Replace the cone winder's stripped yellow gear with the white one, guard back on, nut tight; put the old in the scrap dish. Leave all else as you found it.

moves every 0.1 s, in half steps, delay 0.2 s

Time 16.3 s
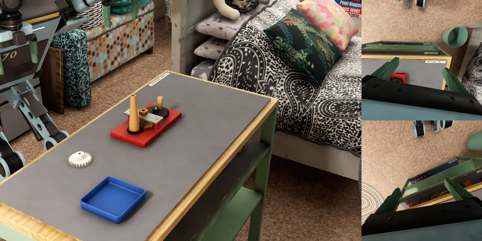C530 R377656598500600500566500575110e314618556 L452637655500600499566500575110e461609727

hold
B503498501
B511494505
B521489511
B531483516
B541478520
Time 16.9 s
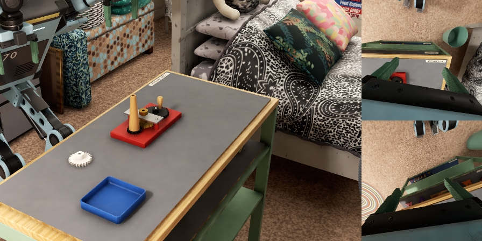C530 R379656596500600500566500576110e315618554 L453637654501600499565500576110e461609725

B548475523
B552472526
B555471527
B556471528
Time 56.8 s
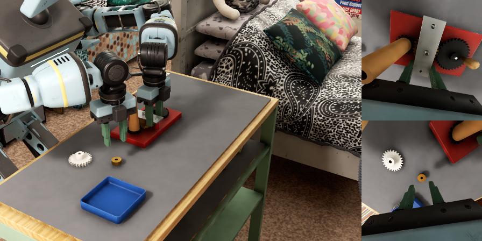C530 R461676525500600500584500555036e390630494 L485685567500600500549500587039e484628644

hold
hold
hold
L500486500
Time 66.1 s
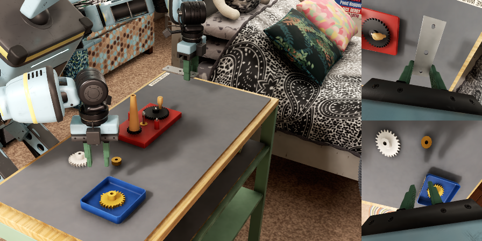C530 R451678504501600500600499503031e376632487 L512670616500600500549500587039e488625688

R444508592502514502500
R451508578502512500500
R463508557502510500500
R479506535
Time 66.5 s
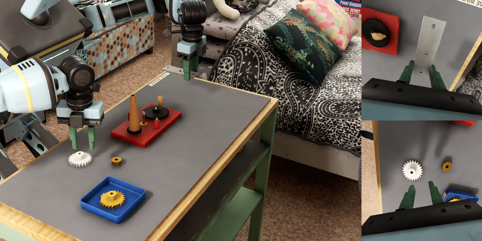C530 R439680523500600499600500492034e371631486 L512670616500600500549500587039e488625688

R493502514500502502500
R499500504
hold
hold
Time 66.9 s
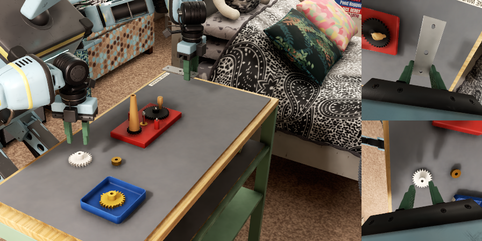C530 R435680530500600499599500488034e371631485 L512670616500600500549500587039e488625688

R502526498
R502550498e502516498
R500552498502502500500
R500542500
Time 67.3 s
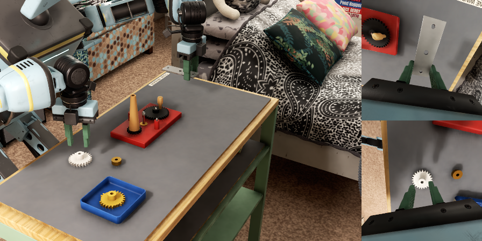C530 R435684530500600500599500488034e371632485 L512670616500600500549500587039e488625688

R500526500
R500508500
hold
R500498500500500500466
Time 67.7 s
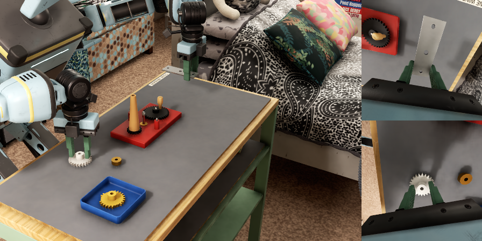C530 R435692529500600500599500487034e371636485 L512670616500600500549500587039e488625688

hold
R500500500
hold
hold
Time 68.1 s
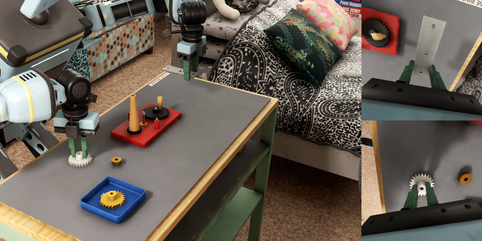C530 R435692529500600500599500487020e371636485 L512670616500600500549500587039e488625688

hold
R500474500
R505446503500498500500
R516424517498494500500
R529414531498492500500e540450524
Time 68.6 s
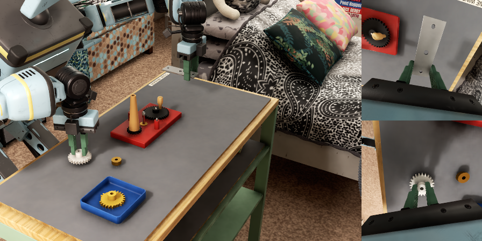C530 R435688529500600500599500488019e371635485 L512670616500600500549500587039e488625688

R544418544500492500500
R552428552500492500500
R558436559500492500500
R560440563500492500500
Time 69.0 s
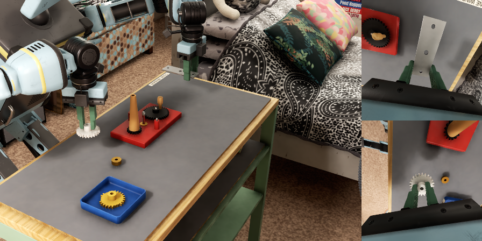C530 R442670537500600500600500493019e379626490 L512670616500600500549500587039e488625688

R563444564500492500500e568462561
R565446564500492498500e563462566
R565450566500492498500e562468573
R565456568500492500500
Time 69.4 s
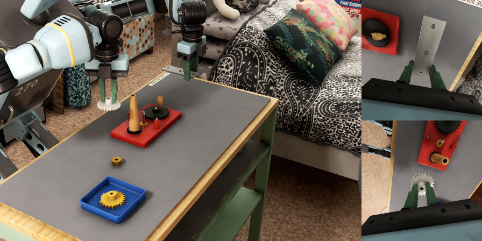C530 R456657552499600500600501500019e395617502 L512670616500600500549500587039e488625688

R568468571500492500500
R566488570500492498500
R550534551500492498500
R528578527500492498500
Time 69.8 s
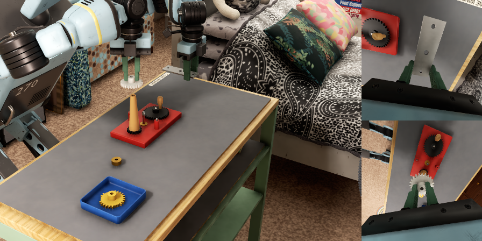C530 R470649567499600500600501506019e409612519 L512670616500600500549500587039e488625688

R512598508502492500500
R502596502502492500500e508544482
R498576500e503530485
R498550500500498500500
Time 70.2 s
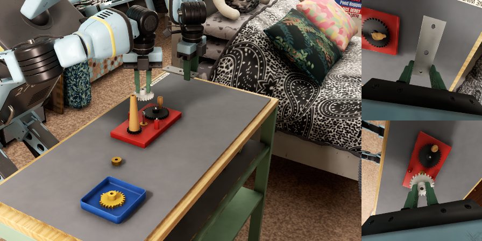C530 R476665573499600500599501512019e416619525 L512670616500600500549500587039e488625688

R500526500500498500500
hold
hold
hold
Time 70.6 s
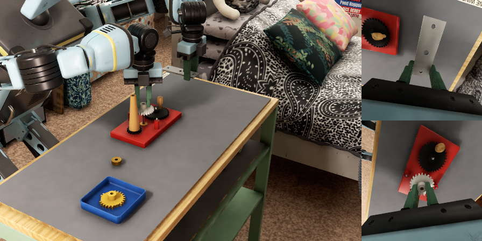C530 R476675573500600500599500514019e417624523 L512670616500600500549500587039e488625688

hold
R500502498
R500506498
R500508500
R500510500
R500510500
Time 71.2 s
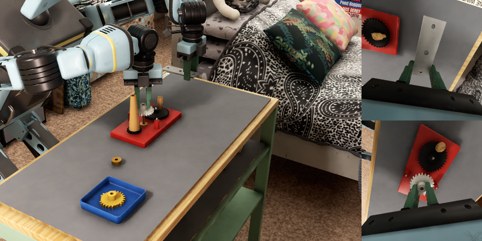C530 R476675573500600500599500514019e416625523 L512670616500600500549500587039e488625688

R500510500
R500510500
R500508498
R499504496
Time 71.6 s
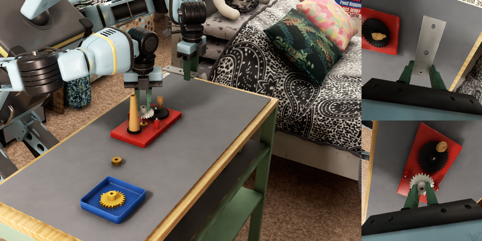C530 R476678573500600500599500514019e417626522 L512670616500600500549500587039e488625688

R502502498
R502502502
R501502504
R497502503
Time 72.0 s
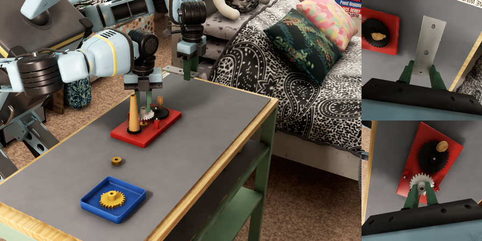C530 R476678573500600500599500514019e417626522 L512670616500600500549500587039e488625688

R494502501
R498500498
R500502500
R500506500
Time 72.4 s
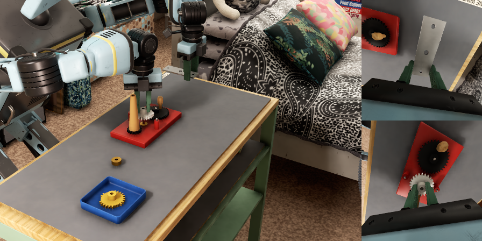C530 R476679573500600500599500514019e417626522 L512670616500600500549500587039e488625688

R500510500
R500510500
R500510500
R500510500
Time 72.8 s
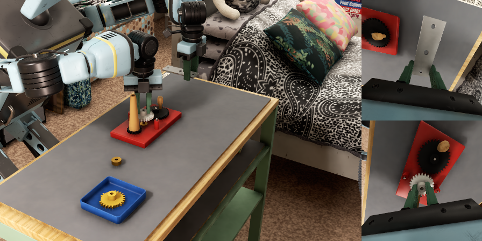C530 R476680573500600500599500514019e417627522 L512670616500600500549500587039e488625688

R500510500
R500510498
R500510498
R500510500
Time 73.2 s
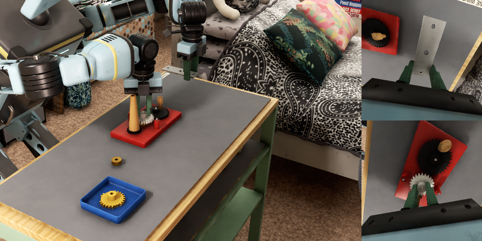C530 R476683573500600500599500514019e417628522 L512670616500600500549500587039e488625688

R500510500
R500510500
R500510500
R500510500
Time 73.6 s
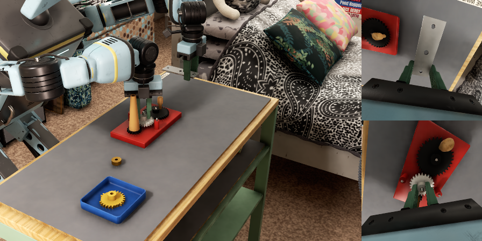C530 R476685573500600500599500514019e417629521 L512670616500600500549500587039e488625688

R500506500
hold
hold
R498504500500500500515
hold
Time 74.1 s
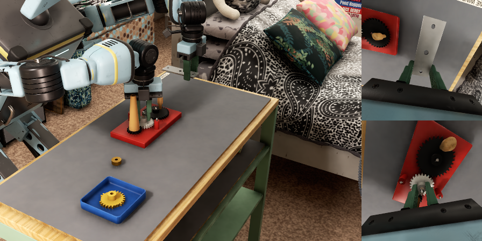C530 R476686573500600500599500514019e417630521 L512670616500600500549500587039e488625688

R500502500
hold
R500484500
R500458500
